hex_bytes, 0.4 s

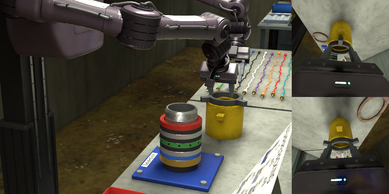R 246 405 1349, 20 82 54, -94 0 35, 56. L 306 405 1511, -20 82 -54, 94 0 -35, 56. Camera 583, 0 30 95, 100 0 0

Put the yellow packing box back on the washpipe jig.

92D8079D18008008007DD9258009D08008008007DD
